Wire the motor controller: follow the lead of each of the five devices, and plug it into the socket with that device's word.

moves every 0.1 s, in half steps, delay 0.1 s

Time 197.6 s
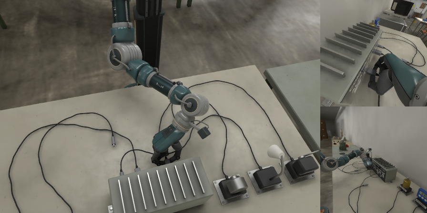C557 R516691318511589455405497470005t518532607i518561609m507545563r490542557l478542552e476657405

R505496489463504490500r499501499l500500499
R506496485461504490500m500500499
R506494485461504492500t504529479e489510511
R506494485463504492500e491506507
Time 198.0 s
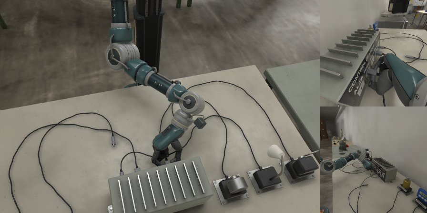C557 R517691315514575436404496474005t517533607i518561609m507545563r489543556l478542551e474660408

R508492481474502495500
R507492477488502499500
R507492471
R508494469
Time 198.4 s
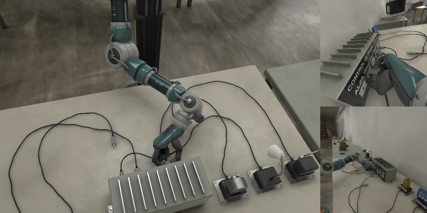C557 R518690314515565426403495476004t514534605i518563609m507545562r489543556l478542551e473661410

R507494471t508527482
hold
hold
hold
